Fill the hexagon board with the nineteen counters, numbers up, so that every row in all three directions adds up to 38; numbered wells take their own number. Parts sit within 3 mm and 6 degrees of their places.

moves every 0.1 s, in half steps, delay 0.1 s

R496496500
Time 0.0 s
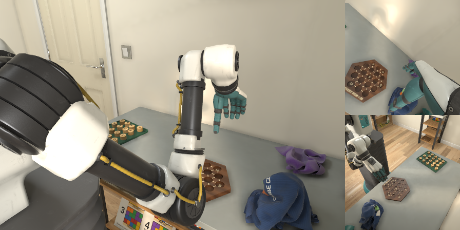C524 R535573404500600500549500587096t515488623i521606624m504606625r487607622l472604602e499588344

Rm500498500
Ri498500500m500481499r500489501l500498501
Ri496500500m500456485r500458494l502476507
Ri495500500m502444462r502436467l506446496
Rm502457456r503448447l507438468
Ri498500500m502481468r502475456l504461454
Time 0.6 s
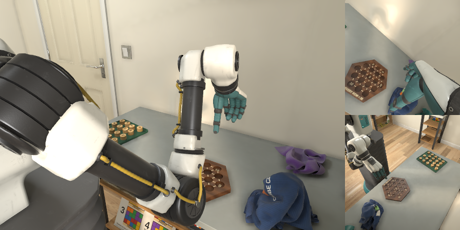C524 R535573404500600500549500587076t515488623i517605624m505553601r488551604l476564606e499588344

Rl502488462
Rm500499494
Rm500500495r500501495l501500494
R498492500r500500498l500500498
R498478500r500500498e503480494
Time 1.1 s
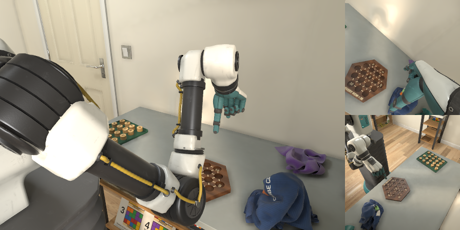C524 R535573404500600500549500587072t515488623i516605624m506543575r490540569l479539560e499588344

R496458500r500500498e501462494
R496440500r500500498e500446496
R496438500e502444498
R496444500r500501499e502448496
R496452500e501452494
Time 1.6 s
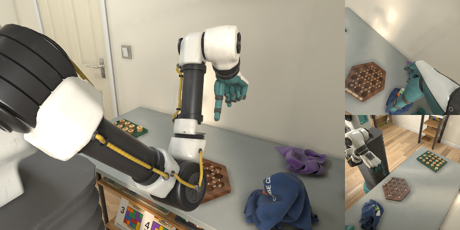C524 R535562404500600500549500587072t515488623i516605624m506544574r490540567l478539560e499579345

R498456500e499456492
R498462500e499458490
R496472500e497466486
hold
R496496500
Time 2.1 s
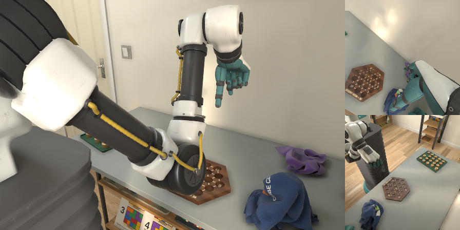C524 R535554404500600500549500587072t515488623i516605624m506544574r490540566l478539560e499569344

hold
hold
hold
hold
B502504502
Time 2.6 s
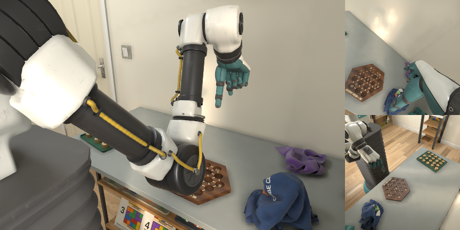C524 R535554404500600500549500587072t515488623i516605624m506544574r490540566l478539560e498568343

B506512506
B510521512
B515530517
B519539521
B522547524
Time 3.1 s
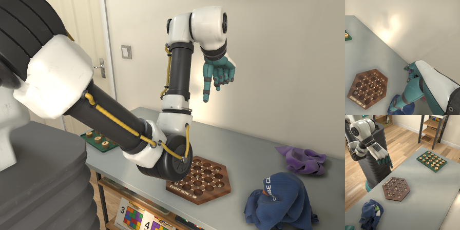C524 R524554421500600500545500589072t515488623i516605624m506544574r490540566l478539560e489569360

R497498506 B524552528
B527557531
B528561533
B529563533
B529564534
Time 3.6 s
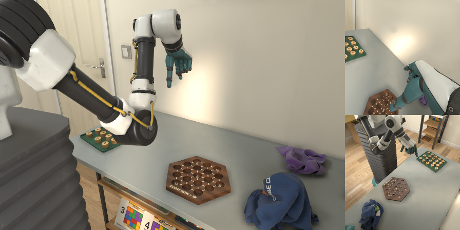C524 R497554456500600500536500593072t515488623i516605624m506544574r490540566l478539560e471568387

B529563533
B528560532
B526556530
B524551528
B521545524
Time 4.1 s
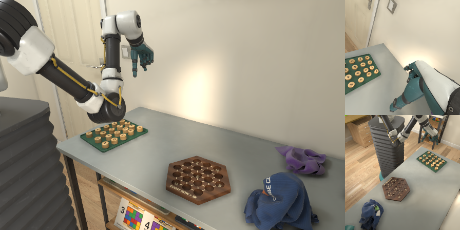C524 R457554496500600500524500597072t515488623i516605624m506544574r490540566l478539560e439568427

B517537520
B513529516
B510519511
B505510505
hold
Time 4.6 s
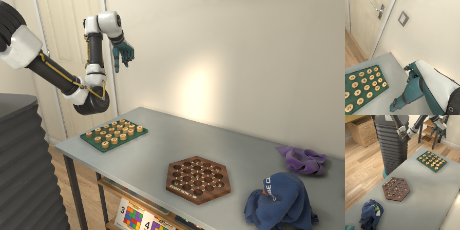C524 R440554510500600500519500598072t515488623i516605624m506544574r490540566l478539560e426568439

hold
hold
hold
hold
hold
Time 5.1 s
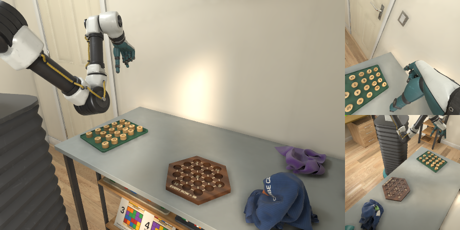C524 R441554510500600500519500598072t515488623i516605624m506544574r490540566l478539560e425568440

hold
hold
hold
hold
Rt500501500i500499500
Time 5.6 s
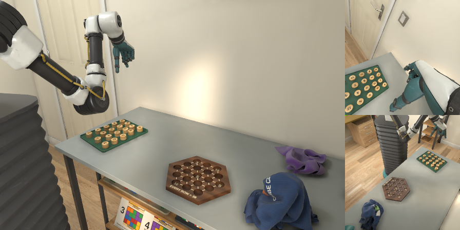C524 R441554510500600500519500598072t515488623i516605624m506544574r490540566l478539560e425568440

R496500502t500512501i499489501
R496506504500496500500
R493518507500492500500t500515501i500485501
R493532513500488500500t500513500i500486500
R490550521500482500500t500514500i500487500
